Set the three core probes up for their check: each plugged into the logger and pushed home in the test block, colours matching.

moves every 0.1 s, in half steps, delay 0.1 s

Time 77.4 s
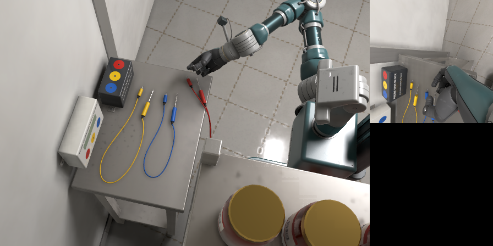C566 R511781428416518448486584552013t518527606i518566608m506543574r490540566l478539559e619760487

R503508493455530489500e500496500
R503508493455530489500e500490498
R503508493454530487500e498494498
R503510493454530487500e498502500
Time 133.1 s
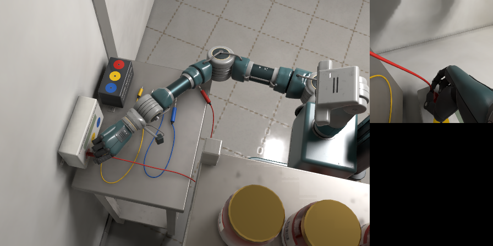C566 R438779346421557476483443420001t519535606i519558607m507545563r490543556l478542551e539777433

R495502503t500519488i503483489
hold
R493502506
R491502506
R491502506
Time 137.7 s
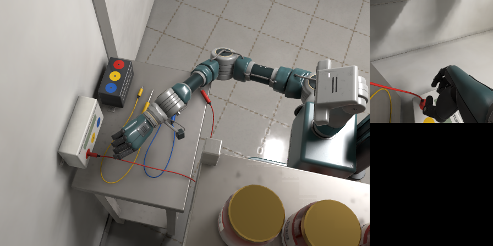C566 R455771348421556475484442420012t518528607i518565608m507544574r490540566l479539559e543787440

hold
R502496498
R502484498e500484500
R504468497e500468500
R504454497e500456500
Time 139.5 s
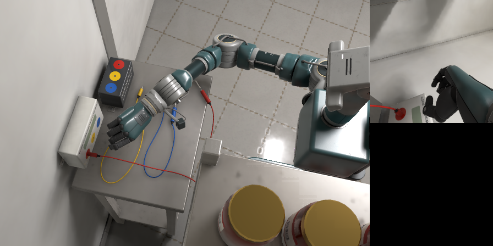C566 R455751348421556475484442420012t518528607i518565608m507544574r490540566l479539559e543767440

R514508507531496514500e504512501
R517510511545494521500e504494511
R522508516560490533500e506464527
R523506522571488541500
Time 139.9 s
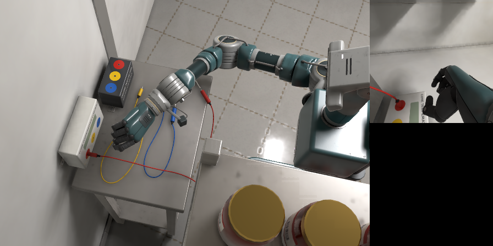C566 R457752350416552485492460409012t518528607i518565608m507544574r490540566l479539559e544768440

R521504522578484543500
R516502519578482543500
R514496518579478545500e509434525
R512494518579476545500e511432524
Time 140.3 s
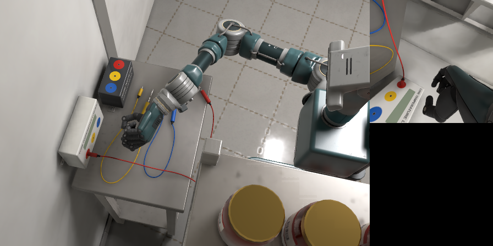C566 R460753356403526497507515401012t518528607i518565608m507544574r490540566l479539559e546756447

R509492516579476545500e515432522
R507492515579474545500
R506494511578472543500
R506492511580472541500
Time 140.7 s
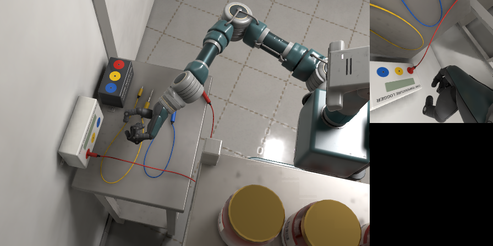C566 R462750360401496485508570429012t518528607i518565608m507544574r490540566l479539559e548742452

R508494509579472539500e515434503
R506496507579470537500
R504500507581468537500
R504504507582468534500e515442495
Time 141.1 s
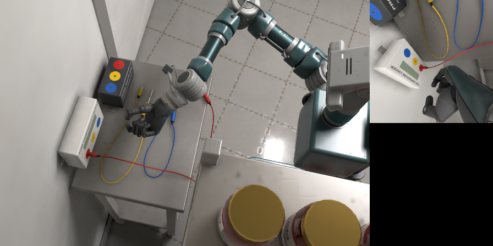C566 R464749361411484457492598480012t518528607i518565608m507544574r490540566l479539559e552729453

R506506509582466532500e516440491
R508510509582466530500e516444487
R506516509581464528500e517444482
R504518511583464526500e516442478
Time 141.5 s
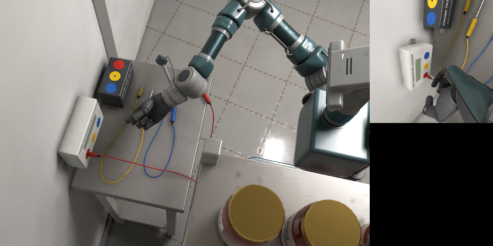C566 R465751363429499430465588533012t518528607i518565608m507544574r490540566l479539559e555717452

R506520517584464524500e516444476
R506522521584462520500e517446472
R507526525585462517500e514452471
R506528529585462515500e507476484
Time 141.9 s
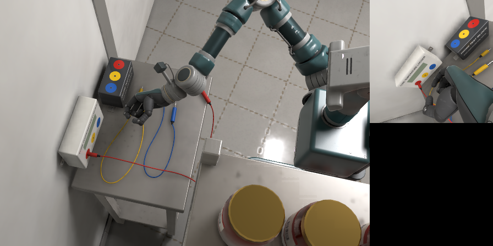C566 R466757367448535422438547563012t518528607i518565608m507544574r490540566l479539559e559704447

R505530534584460512500e502498502
R504532542584460510500e501506506
R506530548585460507500e500508508
R506528550587458505500e498512511
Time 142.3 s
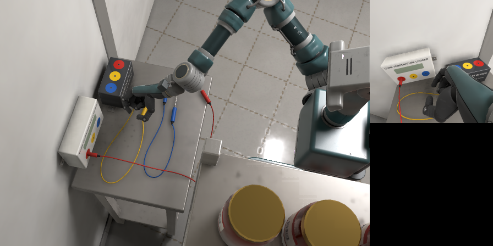C566 R468765376463574443417501556012t518528607i518565608m507544574r490540566l479539559e561702446

R503526555586458501500e497516513
R502526559586458499500e498514511
R503522563583458495500e498512511
R503518567582458492500e498512511
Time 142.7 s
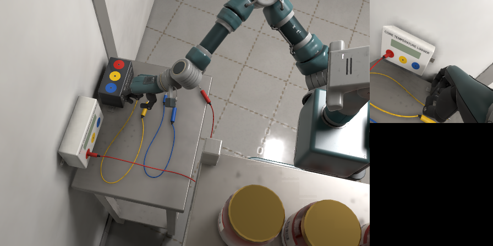C566 R469772390473596489405475518012t518528607i518565608m507544574r490540566l479539559e560704448

R503514567580460490500e498514511
R501516563575462489500e498516509
R501522555565468489500e493518507
R501532545551474490500e491516504
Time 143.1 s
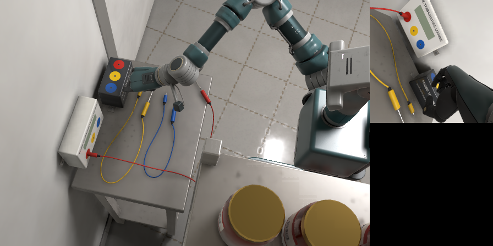C566 R469776407476590537404484476012t518528607i518565608m507544574r490540566l479539559e560707450

R502544530535482493500e486532509
R502552518524488495500e484542511
R502554508512494498500
R502548500
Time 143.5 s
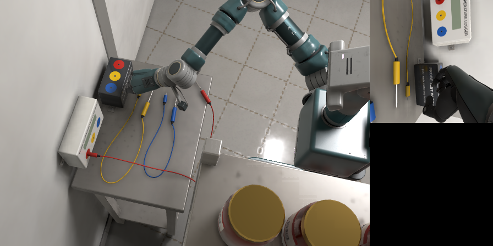C566 R469784416474577558409499459012t518528607i518565608m507544574r490540566l479539559e558713452

R503536495
R502522498
R502510498
R502502498
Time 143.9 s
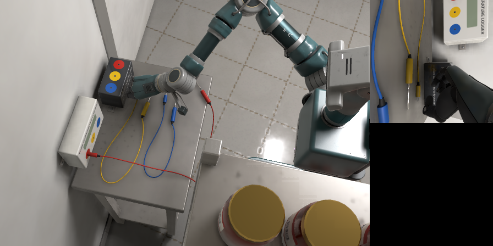C566 R469793416473576559409500459012t518528607i518565608m507544574r490540566l479539559e555717452

hold
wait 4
R500498498
hold
hold
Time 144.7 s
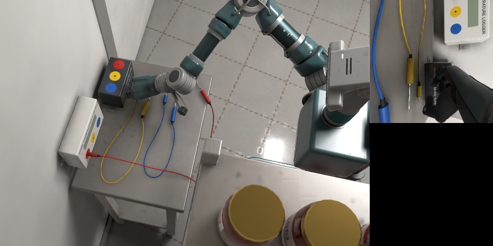C566 R468793416473577559409500459012t518528607i518565608m507544574r490540566l479539559e555717452

hold
R498508500502500502500
R495518503504500501500
R491530506506502501500
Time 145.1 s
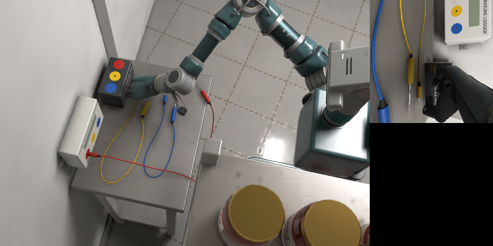C566 R468794416473576559409500459012t518528607i518565608m507544574r490540566l479539559e555718452

R489536506507502503500
R493534506
R498526502502500502500
R502516500
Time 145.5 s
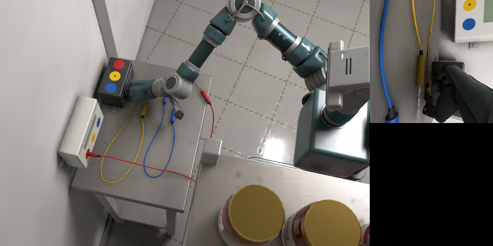C566 R466801418473574562409500459012t518528607i518565608m507544574r490540566l479539559e552722450

R502510498
hold
hold
Ri499501500
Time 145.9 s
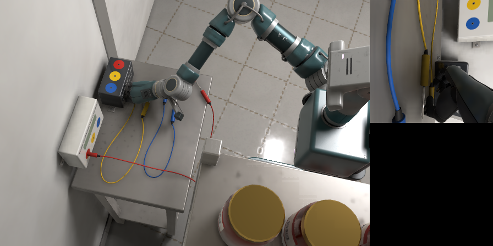C566 R466803418473573562409500459012t517528606i518565608m507544574r490540566l479539559e551724450

Rt501503500i500498500
R503500495t500505500i500495500
R505498493
Ri501495500
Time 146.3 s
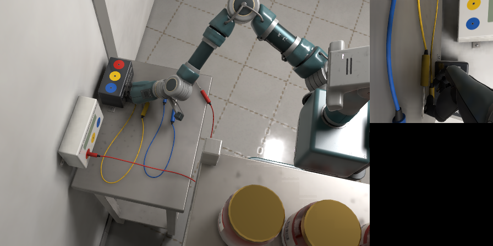C566 R466803418473573562409500459008t517531606i518563608m507544574r490540566l479539559e551724450

Rt501502500i501495500
Ri501495500
Rt501500500i499500500
Rt501505497i501495497m500500499r500500499l500500499
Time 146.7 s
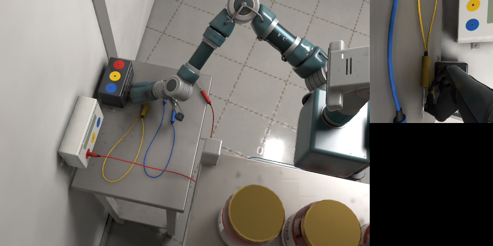C566 R466803417473573562409500459004t517533607i519558608m507544574r490540566l479539559e551724450

Rt501512493i502489493m500500497r500500497l500500497
Rt502516490i503484490
Rt501512494i502489494m500500497r500500497
Rt501509496i502491496m500500497r500500497l501501498
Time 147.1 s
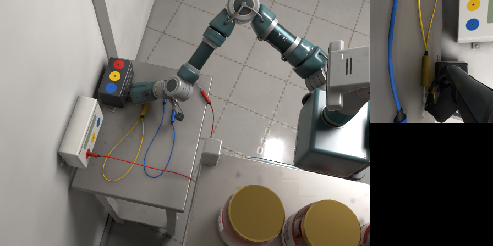C566 R466803417473573562409500459002t518534606i519558607m507544571r490540563l479540557e551724450

Rt501508496i501492497m500500497l501501498
Rm500500497r500500497l501501498
R502496498m500500497r500500497l500500498
R502492498
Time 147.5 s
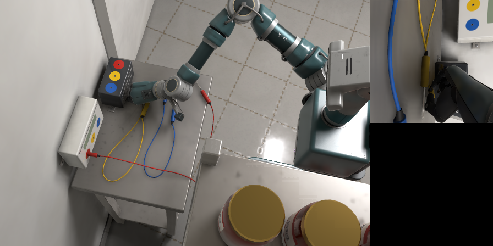C566 R466803417473573562409500459002t517534606i518557608m507544567r490540560l479541554e551724450

R501484494500498502500m500500497r500501498l500500498
R500476488498494502500
R497468476495488505500
R496464462491482508500m500501498r500501499l500501499
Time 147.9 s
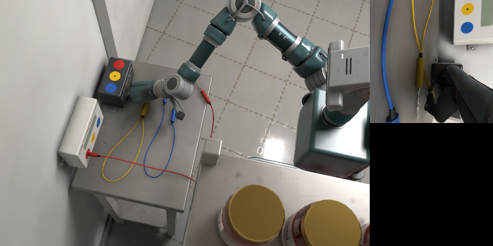C566 R466799416470574561410499457002t518534606i518557608m507544564r490541558l479541552e552722450

R495460446486474511500
R493456434482468514500
R490454422479462517500t501509495i502492495r499501499
R489454415477456519500t501508496i502493496
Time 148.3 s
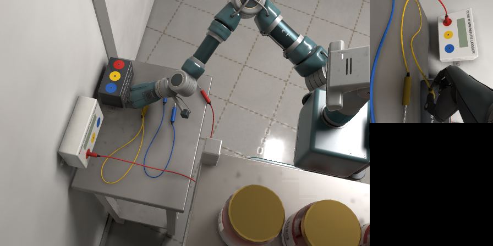C566 R464791403452576544421485440003t518534606i518557608m507545562r490541557l478542551e555721453

R488458413477454519500t501510495i502491495r499501499
R488460413477454519500t501512494i501489494r500501499e499568525
R486458413477454519500t501514492i501488492e495590524
R484460420475456519500t502516491i503486492e487590509
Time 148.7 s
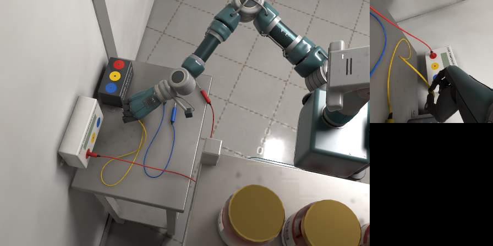C566 R460781383433573511448465422003t517534607i518557608m507545562r490543556l478542551e556729458

R481462424477460519500t502517490i502484490e482570493
R478470433481464518500t503517490i500484489
R475478446484472513500t504515491i502485490
R472488463487478509500t504516490i502484489
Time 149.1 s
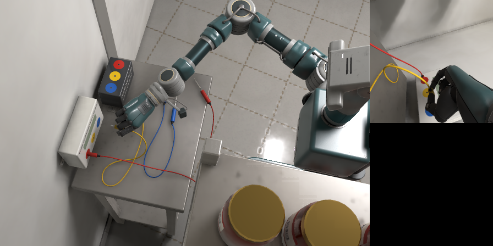C566 R455773366425563480477448418002t516534606i519557608m507545562r490543556l478542551e552742457

R473494479493486506500t504516490i503485490
R478500490497494505500t502512493i502489493r500501499l500501499
R485500497498498502500t501508496i501493496
R490502500
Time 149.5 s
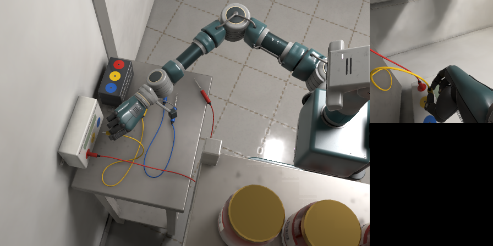C566 R449772362425559471487443419002t518534606i518557608m507545562r490543555l478542551e548745452

hold
R500500498
Rt501509495i501491495r500500501l500499501
hold
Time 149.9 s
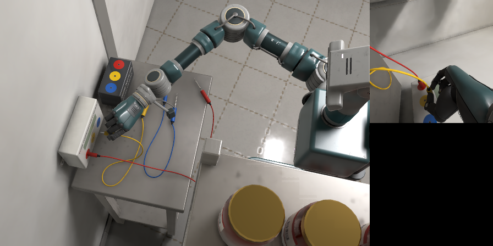C566 R448773363425559471487443419002t518534606i519557608m507545562r490543555l478543550e547745451

R501500496
R499504494
R496510491500502498500
R489518488500504498500
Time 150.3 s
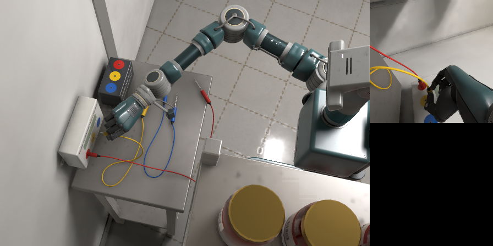C566 R448773362425559471486443419002t518534606i518557608m507545562r490543556l478542551e547745451

R487524484500504498500
R485522487500504498500
R486514491
R489506496500502500500
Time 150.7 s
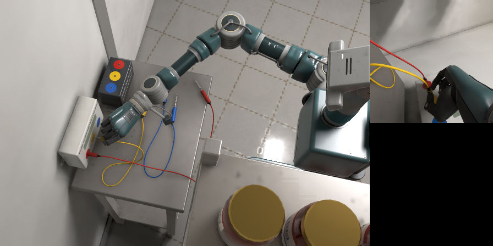C566 R444778360425561472483442420002t518534606i518557608m507545562r490543556l478542551e545749447

R491502498
R492498500
R492498500
R494498499
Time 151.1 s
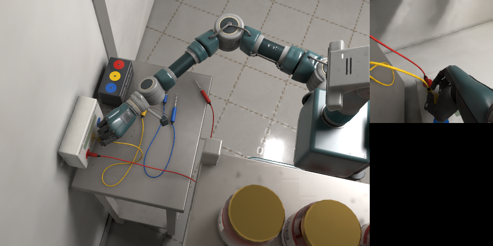C566 R442778360425561473483442420002t518534606i518557608m507545562r490543556l478542551e544749445

hold
R500500498
hold
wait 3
R500500500t500508497i501492496l501500500
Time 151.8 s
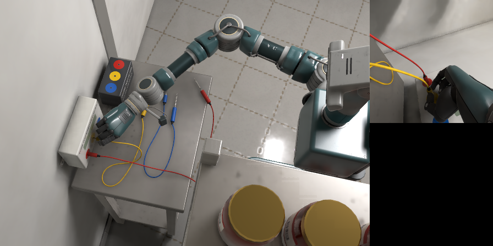C566 R441778360425560473483442420002t518534606i518557608m507545562r490543556l478542551e543749444

R498500500t500507497i501493496
R496500501t500506497i501494497
R494500501t500507497i501493497
R494498501i502493496
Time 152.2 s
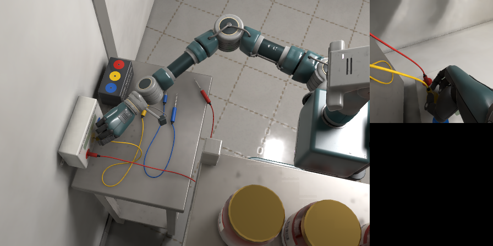C566 R441779360425560473483442420002t518534607i519557608m507545562r490543556l478542551e543749444

R494498499t501508496i502493496
Rt501509496i501493496
Rt501506497i500495498
hold
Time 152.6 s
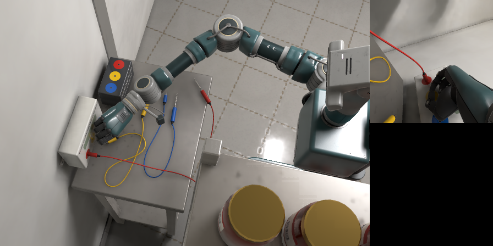C566 R439779361425561473483442420000t518540604i520551605m507545562r490543556l478542551e543748443

Rt500500502i500500503m499499512r500497510l501497509
Rt500502502
Rt500503502
Rt500501499i500498499m500500503l500500502
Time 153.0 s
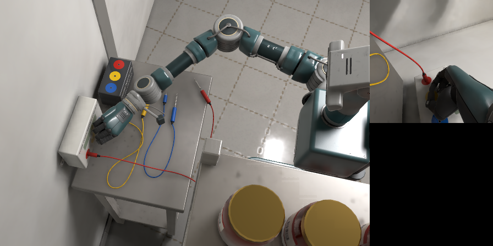C566 R439778361425560473483442420000t518540607i519552608m506543573r490540565l479539559e543748443

Rt500502498i500496498m500500499r500500498l500501498
Rm500500497r500500497l500500497
R504498497i500498499m500500498r500500498l501500498
R507496496t501498500i500503500l501500500
R513494495t500492501i498511500m500500502r500500502l500500502
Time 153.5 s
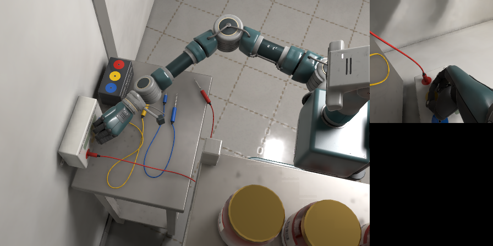C566 R440778361425561473483442420000t517540606i519551608m506544572r490540563l479539557e543748444

R519494494t500489501i498514500
R526496497504502499500t500490501m500500502r500500502
R530498506510506498500t500495500
R530502516516512497500t500498499
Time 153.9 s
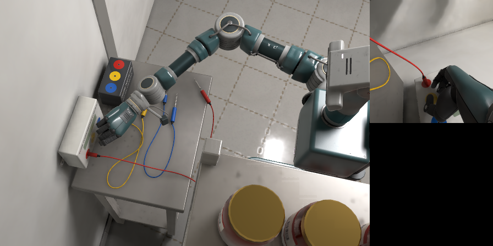C566 R443777360425561474482443420009t517530607i518564608m506543573r490540565l479539559e544748446

R526512529524518495500e514470520
R520522539529522494500e511464512
R514532550537526490500e506446501
R510538557541530490500e502438489
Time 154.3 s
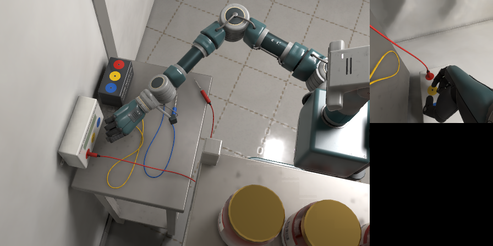C566 R448780367425566493470457415012t517528606i517566608m506543574r490540566l479539559e547742450

R508538560541530490500
R506536558539528490500
R506530548533524493500
R505524536525518495500
